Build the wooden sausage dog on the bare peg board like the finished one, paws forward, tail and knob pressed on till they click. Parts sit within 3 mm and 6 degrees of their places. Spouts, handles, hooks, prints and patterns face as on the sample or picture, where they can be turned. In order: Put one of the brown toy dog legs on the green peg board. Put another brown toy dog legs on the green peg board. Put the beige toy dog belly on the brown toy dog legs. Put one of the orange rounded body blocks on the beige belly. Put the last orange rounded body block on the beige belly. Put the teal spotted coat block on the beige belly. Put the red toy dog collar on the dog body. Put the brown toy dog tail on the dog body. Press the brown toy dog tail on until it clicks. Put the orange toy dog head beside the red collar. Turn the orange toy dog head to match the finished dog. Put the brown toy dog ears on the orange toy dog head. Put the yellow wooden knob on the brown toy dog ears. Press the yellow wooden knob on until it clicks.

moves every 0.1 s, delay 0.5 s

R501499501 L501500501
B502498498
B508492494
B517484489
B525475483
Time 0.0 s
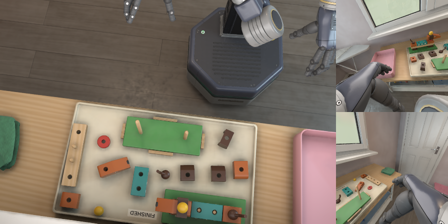C573 R490689375494581442403483486096t515488623i521606624m504606625r487607622l472604602e568698375 L592697353472596489473503596096t515512623i521394624m504394625r487393622l472396602e572695439

B532468478
L497500499 B537463474
B541459471
B544456469
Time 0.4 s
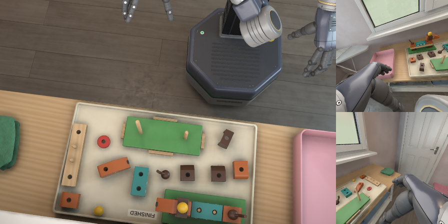C573 R486688375493581442402482488096t515488623i521606624m504606625r487607622l472604602e563698372 L588697350472595489475503597096t515512623i521394624m504394625r487393622l472396602e568695436

B545454468
B545454468
B543456469
B540459472
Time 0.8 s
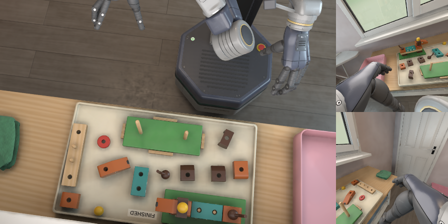C573 R462689368489581443402483495096t515488623i521606624m504606625r487607622l472604602e539698360 L562698336471596492482503598096t515512623i521394624m504394625r487393622l472396602e550695424

B535464475
B530470479
B523477483
B516485489
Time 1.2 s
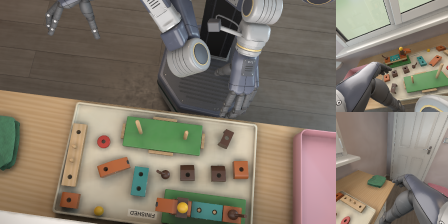C573 R432689363483581444402483505096t515488623i521606624m504606625r487607622l472604602e508698348 L528698322471596495492503600096t515512623i521394624m504394625r487393622l472396602e525695410

B508493495
hold
hold
hold
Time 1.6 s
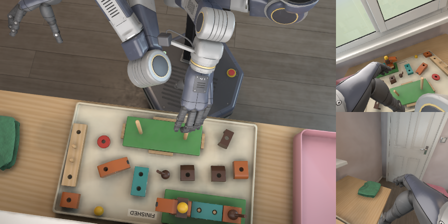C573 R411689362480581446402483511096t515488623i521606624m504606625r487607622l472604602e486697341 L504698314471596497499503600096t515512623i521394624m504394625r487393622l472396602e507695403

hold
hold
hold
hold
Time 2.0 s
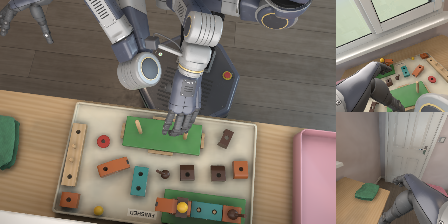C573 R409689362479581445402483512096t515488623i521606624m504606625r487607622l472604602e484697340 L502697313470595497499503600096t515512623i521394624m504394625r487393622l472396602e505695402

hold
R501498501
R499495500499500502500
R497490499498500504500e494503500
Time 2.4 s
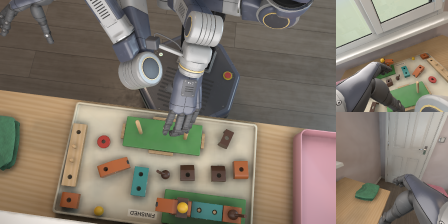C573 R409689362479581446402483512096t515488623i521606624m504606625r487607622l472604602e483698340 L501698313471596497499503600096t515512623i521394624m504394625r487393622l472396602e505695402

R496483499497500506500e488504500
R495477498496500508500e484503500
R494472497496499510500e481504499
R494467496496499512500e478505500
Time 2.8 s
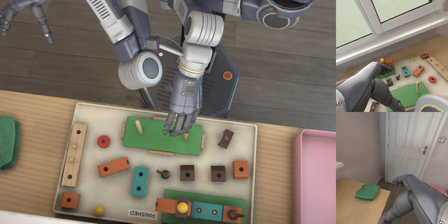C573 R408688362478581445402482512096t515488623i521606624m504606625r487607622l472604602e483697340 L501697313471596497499503600096t515512623i521394624m504394625r487393622l472396602e505695402

R495462496496498514500e472505501
R497459495496497516500e469505503
R500457494498497518500e467505506
R504457492499496518500e465506507
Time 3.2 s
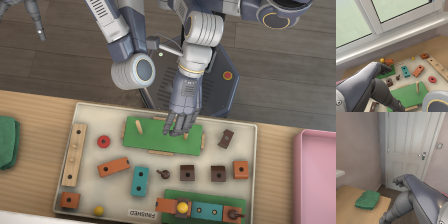C573 R405679360469575441405471513096t515488623i521606624m504606625r487607622l472604602e476699340 L501698313471596497499503600096t515512623i521394624m504394625r487393622l472396602e505695402

R508459489501495519500e462506511
R512463486504494519500e460507514
R515470483507494518500e459506519
R516478480510494517500e459506523
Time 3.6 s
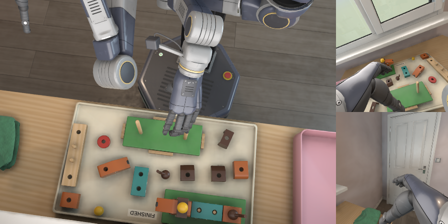C573 R403661358455563437414450511096t515488623i521606624m504606625r487607622l472604602e463700342 L501697313471596497499503600096t515512623i521394624m504394625r487393622l472396602e505695402

R516487477514493515500e459506524
R516497475516493513500e460504528
R518504471513491510500e462504532
R523505465506486504500e466501531
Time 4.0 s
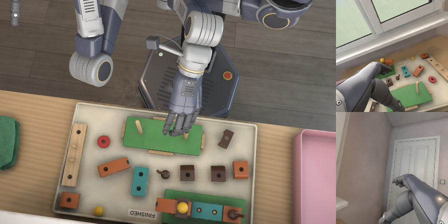C573 R406645351444553437431428501096t515488623i521606624m504606625r487607622l472604602e445702348 L501697313471596497499503600096t515512623i521394624m504394625r487393622l472396602e505695402

R528507462500483498500e471499530
R531514463498482492500e474498529
R530522467500483487500e476498528
R527530472502485483500e479497529
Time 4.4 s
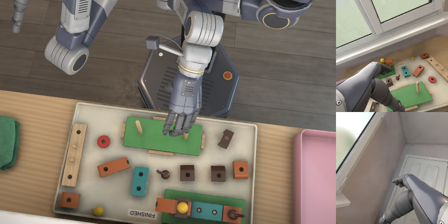C573 R413643340439555442447418477096t515488623i521606624m504606625r487607622l472604602e427704360 L501698313471596497499503600096t515512623i521394624m504394625r487393622l472396602e505695402

R524536477504487481500e482499530
R521541483506490479500e485498529
R518542489508493477500e486497527
R516542494509497477500e487496525
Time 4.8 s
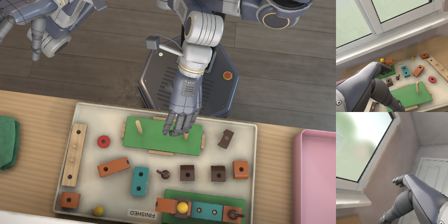C573 R425650323461561431447424463096t515488623i521606624m504606625r487607622l472604602e416702372 L501698313471596497499503600096t515512623i521394624m504394625r487393622l472396602e505695402

R513541499509499478500e491496524
R510538502509501479500e493498522
R508534504509503480500e494498519
R507529506508504483500e495497516
